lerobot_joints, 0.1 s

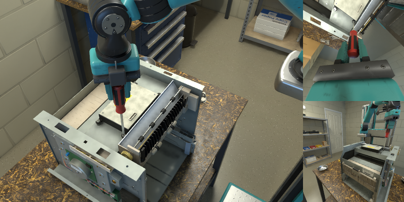R joints -50 41 68 1 71 95, 588 332 493, 1 0 -100, -71 -70 0, 27. Torso joints 904. Camera 278 664 941, 38 -57 -73, -83 -55 0
{"j1.pos": -50.4, "j2.pos": 40.6, "j3.pos": 68.1, "j4.pos": 0.6, "j5.pos": 71.1, "j6.pos": 95.4, "grip.pos": 28, "t1.pos": 903.6}

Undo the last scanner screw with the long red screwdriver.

{"j1.pos": -50.4, "j2.pos": 40.8, "j3.pos": 69.2, "j4.pos": 0.1, "j5.pos": 70.2, "j6.pos": 66.8, "grip.pos": 18, "t1.pos": 902.8}
